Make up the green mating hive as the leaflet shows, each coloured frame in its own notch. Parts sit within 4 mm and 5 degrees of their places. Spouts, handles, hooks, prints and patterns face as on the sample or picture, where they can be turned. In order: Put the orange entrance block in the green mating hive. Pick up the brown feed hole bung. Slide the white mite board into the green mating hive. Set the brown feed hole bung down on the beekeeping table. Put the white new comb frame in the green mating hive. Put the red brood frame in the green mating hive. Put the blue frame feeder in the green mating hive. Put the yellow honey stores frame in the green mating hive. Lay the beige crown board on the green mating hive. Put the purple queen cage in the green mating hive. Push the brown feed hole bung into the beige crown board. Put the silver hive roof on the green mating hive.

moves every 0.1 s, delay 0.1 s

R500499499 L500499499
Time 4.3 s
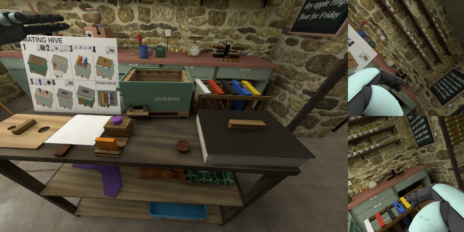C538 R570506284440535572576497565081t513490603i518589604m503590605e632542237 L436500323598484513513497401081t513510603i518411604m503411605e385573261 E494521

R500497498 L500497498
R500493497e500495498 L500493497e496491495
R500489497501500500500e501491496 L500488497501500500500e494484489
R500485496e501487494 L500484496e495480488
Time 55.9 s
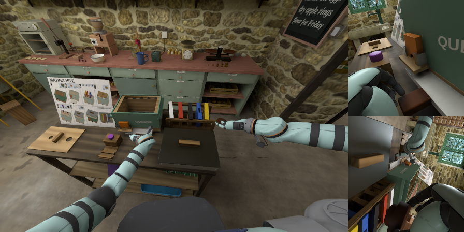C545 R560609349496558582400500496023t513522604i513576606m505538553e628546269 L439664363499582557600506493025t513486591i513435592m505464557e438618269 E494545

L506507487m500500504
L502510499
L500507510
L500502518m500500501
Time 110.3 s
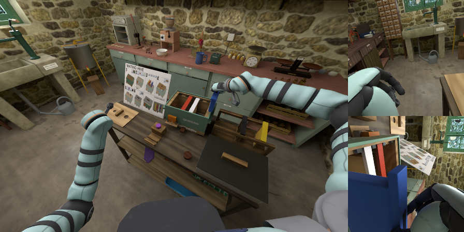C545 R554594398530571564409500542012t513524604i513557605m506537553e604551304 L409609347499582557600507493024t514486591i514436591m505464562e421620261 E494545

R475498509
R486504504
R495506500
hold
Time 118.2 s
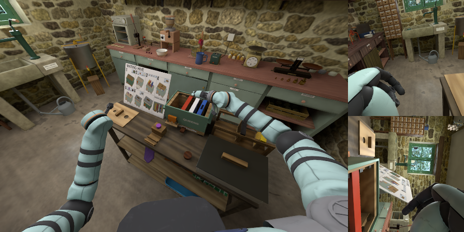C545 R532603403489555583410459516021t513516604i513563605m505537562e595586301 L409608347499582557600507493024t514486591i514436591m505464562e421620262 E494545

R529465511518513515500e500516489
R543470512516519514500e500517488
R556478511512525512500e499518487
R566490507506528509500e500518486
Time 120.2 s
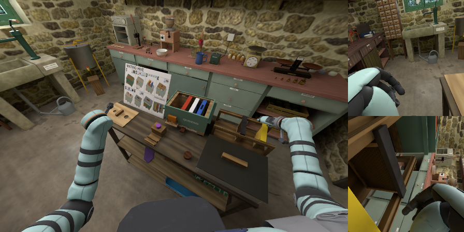C545 R632632366544575549426500567021t513516604i513563605m505537562e603609265 L409608347499582557600507493024t514486591i514436591m505464562e421620262 E494545

R505496486503489498500e502501492
R503495489503492498500e501500494
R501496493502495498500
R500497496501498499500
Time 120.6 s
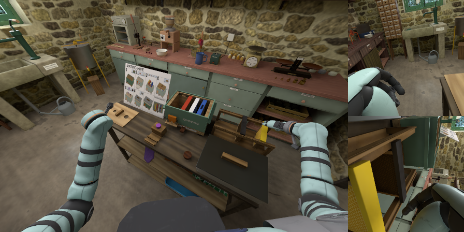C545 R634631361539571559416500555021t513516604i513563605m505537562e604610262 L409608347499582557600507493024t514486591i514436591m505464562e421620262 E494545

hold
hold
hold
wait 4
R498504499
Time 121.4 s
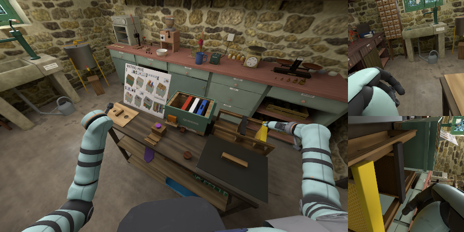C545 R634631361538571559416500554021t513516604i513563605m505537562e604610262 L409609347499582557600507493024t514486591i514436591m505464562e421620262 E494545

R498511499
R498517499
R498521499
R499518499
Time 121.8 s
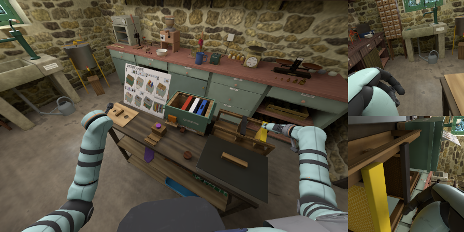C545 R634637361538571559416500554021t513516604i513563605m505537562e602612262 L409609347499582557600507493024t514486591i514436591m505464562e421620262 E494545

R499511499
R499504499
hold
hold
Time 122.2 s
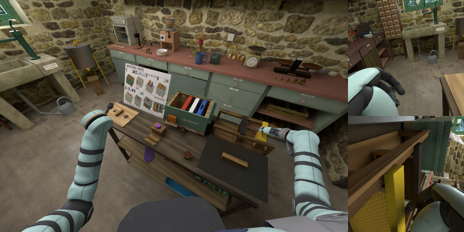C545 R634642361538571559416500554021t513516604i513563605m505537562e601612262 L409609347499582557600507493024t514486591i514436591m505464562e421620262 E494545

hold
Rt500505500i500496500
hold
Ri500496500
Rt500504500i500496500
Rt500504500i500496500
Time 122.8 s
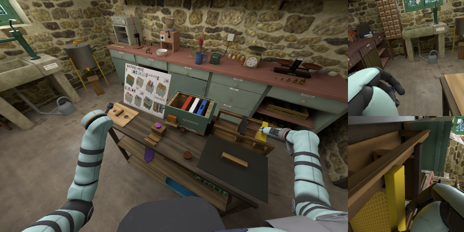C545 R634642361538571559416500554015t513521605i513558605m506537562e601612262 L409609347499582557600507493024t514486591i514436591m505464562e421620262 E494545

Rt500504499
Rt501514496i502486496m500500498
Rt502523492i503477492m500500497
Rt502525491i504475490
Rt503526490i505474489m500500497
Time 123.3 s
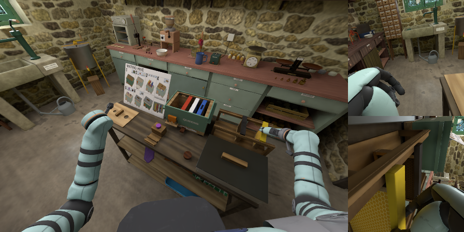C545 R634642361538571559416500554012t513523604i512557605m506537559e601612262 L409609347499582557600507493024t514486591i514436591m505464562e421620262 E494545

hold
Rm500500497
Ri505475490
R499494499
R499488499m500500498
R499478499
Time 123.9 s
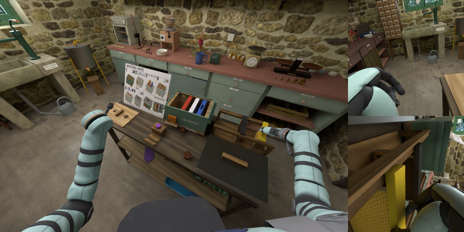C545 R634642361538571559416500554012t513523604i512557605m506537556e601612262 L409609347499582557600507493024t514486591i514436591m505464562e421620262 E494545

R499465498501499500500
R499456498t501526490m500500498e511491500
R499451499e513488502
R499451499e516485503
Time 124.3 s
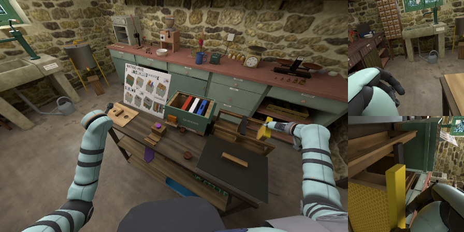C545 R634626361538571560416500554012t513523604i512557605m506537554e607608262 L409608347499582557600507493024t514486591i514436591m505464562e420620262 E494545

R499454499e515484503
R499462499
R499473499
R499484499
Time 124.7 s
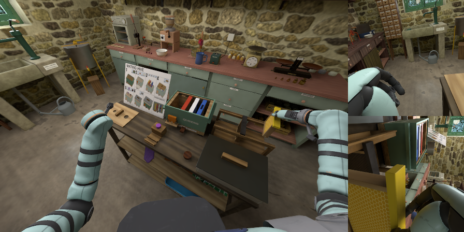C545 R634608361538571560416500554012t513523604i512557605m506537553e612601263 L409608347499582557600507493024t514486591i514436591m505464562e421620262 E494545

hold
hold
hold
B501502499
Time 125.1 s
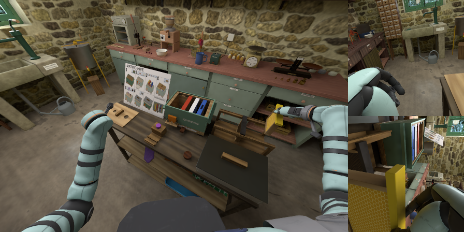C545 R634606361538571560416500553012t513523604i512557605m506537553e613601263 L409608347499582557600507493024t514486591i514436591m505464562e421620262 E494545

B503507497
B506513494
R495496499 B509521490
B513528487
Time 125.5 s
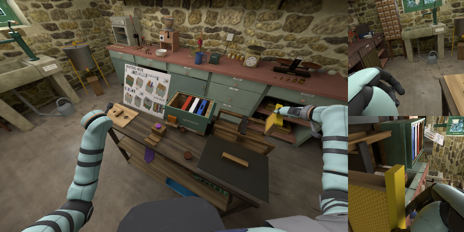C545 R633606362538571560415499553012t513523604i513557605m506537553e609601263 L408608347498582557600507493024t514486591i514436591m505464562e417620263 E494545

B516535484
B518540481
B521545478
B524550476
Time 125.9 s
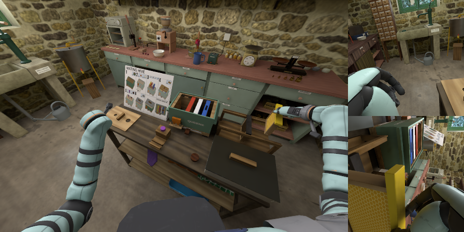C545 R633606361538570560415500553012t513523604i513557605m506537553e610601263 L408608347499582557600507493024t514486591i514436591m505464562e417620264 E494545

B525554474
B527558472
B528560471
B529562471
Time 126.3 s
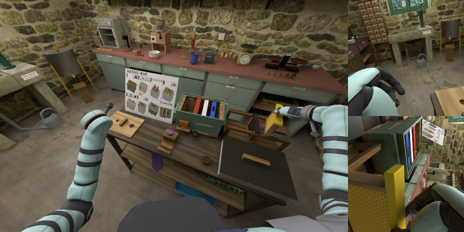C545 R633606361538571560415500553012t513523604i513557605m506537553e609601263 L408608347498582557600507493024t514486591i514436591m505464562e416620265 E494545

B529563471
B530563470
B529561470
B528560471
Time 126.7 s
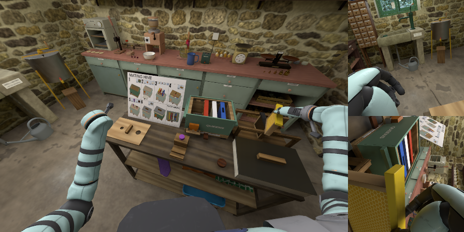C545 R634606361538570560415500553012t513523604i513557605m506537553e610601263 L409608347499582557600506493024t514486591i514436591m505464562e418620265 E494545

B527558472
B526555474
B524551476
B521546478
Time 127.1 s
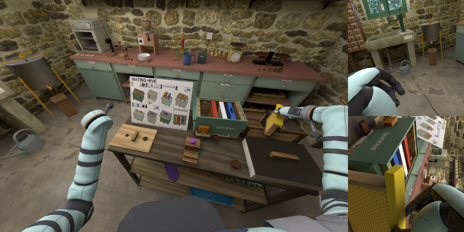C545 R634606361538570560416500553012t513523604i513557605m506537553e611601262 L409609347499582557600506493024t514486591i514436591m505464562e419620264 E494545

B519540481
B516535484
B513529486
B510522489
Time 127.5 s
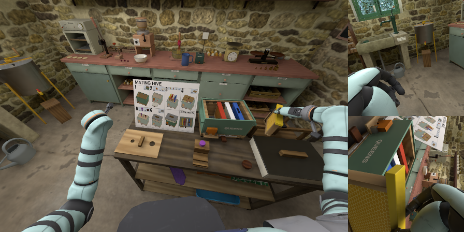C545 R634606361538570560416500554012t513523604i513557605m506537553e613601262 L409609347499582557600506493024t514486591i514436591m505464562e421620262 E494545

B507515493
B503508496
hold
hold
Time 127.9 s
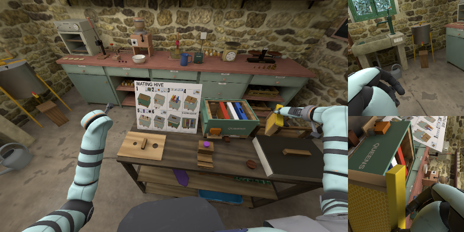C545 R634605361538570560416500554012t513523604i513557605m506537553e614601262 L409609347499582557600506493024t514486591i514436591m505464562e422620261 E494545

hold
hold
hold
hold
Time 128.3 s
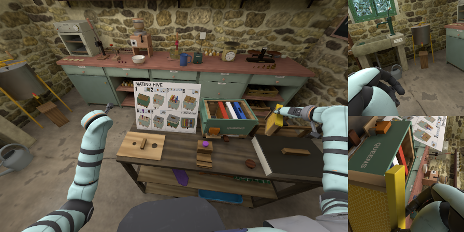C545 R633606361538571560416500553012t513523604i513557605m506537553e612601263 L409608347498582557600507493024t514486591i514436591m505464562e420620262 E494545

hold
hold
hold
hold
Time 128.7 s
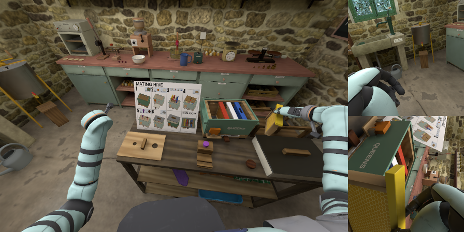C545 R634606361538571560416500553012t513523604i513557605m506537553e613601263 L409608347499582557600507493024t514486591i514436591m505464562e421620262 E494545

R498490499
R496482500
R489476503500498500500
R480474507500495500500
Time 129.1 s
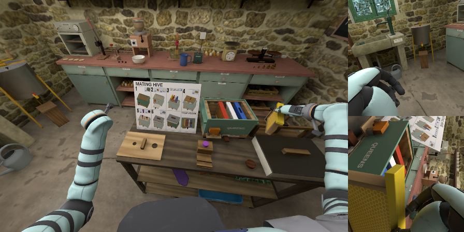C545 R632601362538571560415500553012t513523604i513557605m506537553e614598264 L409608347499582557600507493024t514486591i514436591m505464562e420620262 E494545

R470481513500493500500
R460490519500491500500
R455495521500489500500e489501523
R454497521501489500500e486502524
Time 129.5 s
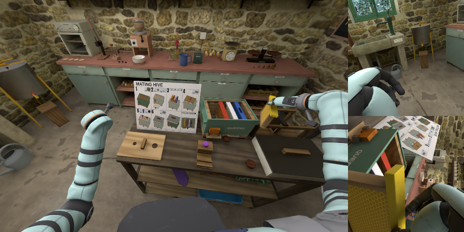C545 R618595369531571564410500543012t512523604i513557605m506537553e613596272 L409608347499582557600507493024t514486591i514436591m505464562e420620262 E494545

R453497522501489500500e485501525
R454497521500489500500
R453498521500489500500
R454497521500489500500
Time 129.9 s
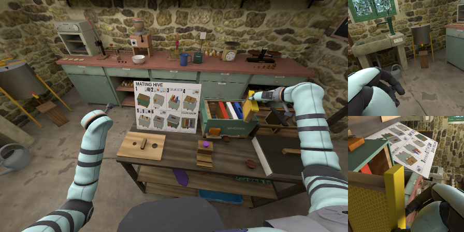C545 R597595379520571568404501527012t512523604i513557605m506537553e606595283 L409608347499582557600507493024t514486591i514436591m505464562e421620262 E494545

R454497521500489500500
R454497521501489500500
R457498520501490500500e475496526
R461498517500491500500e475495524
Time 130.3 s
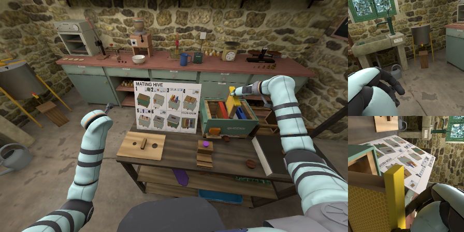C545 R579595388510571570401501513012t512523604i513557605m506537553e600594292 L409608347499582557600507493024t514486591i514436591m505464562e421620262 E494545

R470497512500493500500
R481497507501495500500
R491497502
hold
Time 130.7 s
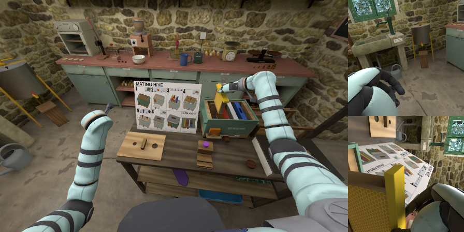C545 R566595395502570571400501501012t512523604i513557605m506537553e592592300 L409609347499582557600507493024t514486591i514436591m505464562e421620261 E494545

hold
hold
hold
hold
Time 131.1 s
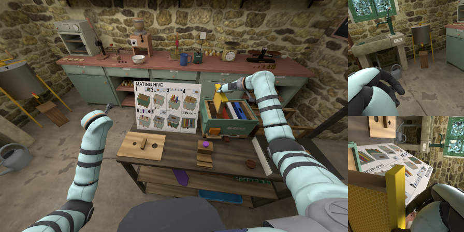C545 R565595395501570571400501501012t512523604i513557605m506537553e591592300 L409609347499582557600507493024t514486591i514436591m505464562e421620262 E494545

R499504499500501501500
R499512499
R499519498500501501500
R499525498
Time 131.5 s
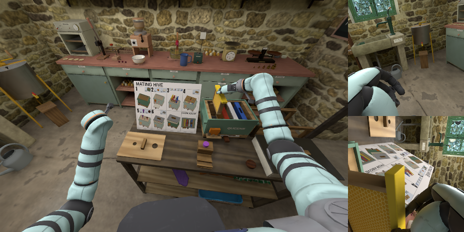C545 R565600395501571571400500502012t512523604i513557605m506537553e590594298 L409609347499582557600507493024t514486591i514436591m505464562e421620262 E494545

R499530498
R499533498499500500500
R500533498
R499532498498500500500
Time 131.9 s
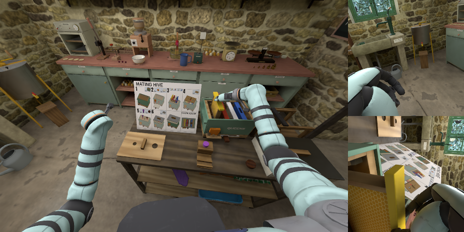C545 R565614395501571570400499503012t512523604i513557605m506537553e588600295 L409609347499582557600507493024t514486591i514436591m505464562e421620262 E494545

R499524498
R499515498499501500500
R500507498
hold
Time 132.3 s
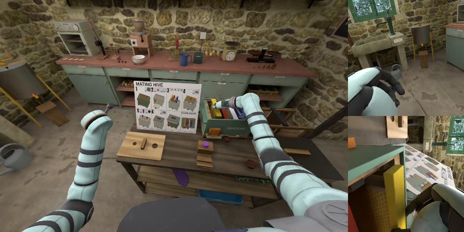C545 R565625395501573568400499503012t512523604i513557605m506537553e586602294 L409609347499582557600507493024t514486591i514436591m505464562e421620262 E494545

hold
hold
R499497499499499500500
R499498500
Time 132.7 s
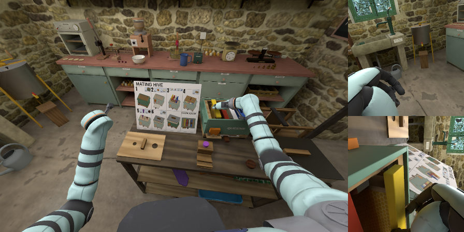C545 R565625395501573568400499503012t512523604i513557605m506537553e586601295 L409609347499582557600507493024t514486591i514436591m505464562e421620262 E494545

R500500499
R500501498500500499500
R499501499
R499500500
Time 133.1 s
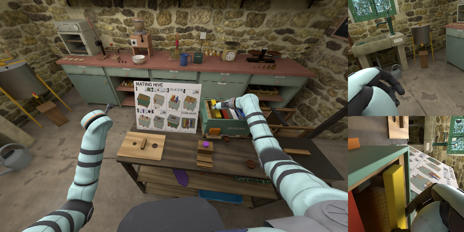C545 R565626395501574568400500503012t512523604i513557605m506537553e586601295 L409609347499582557600507493024t514486591i514436591m505464562e421620262 E494545

R499500500
R499502499
R500503498501500500500
R500504497503500500500
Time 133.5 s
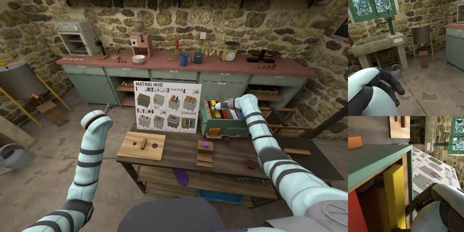C545 R565628396501573568400500503012t512523604i513557605m506537553e585601295 L409609347499582557600507493024t514486591i514436591m505464562e421620262 E494545

R499504498
R499503498502500500500
R499501498
hold
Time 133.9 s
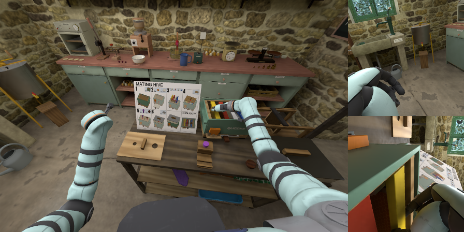C545 R565630395501571570400499502012t512523604i513557605m506537553e584603294 L409609347499582557600507493024t514486591i514436591m505464562e421620262 E494545

R500498499
hold
Rt502520493i503480493m500501499
Rt501507498i501493498m500501500
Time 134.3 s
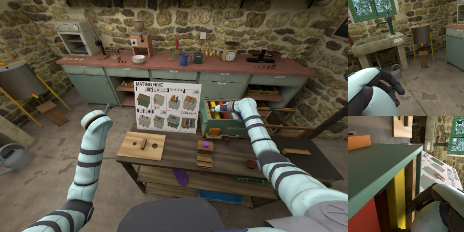C545 R565630395501571570400499502012t512523604i513557605m506537553e585603294 L409609347499582557600507493024t514486591i514436591m505464562e421620262 E494545

R500497498t500499500i500501500m500499500
Rt500499500i500501500m500499501
R501497498t499498500i500501500
R501493498t499498500i500502500
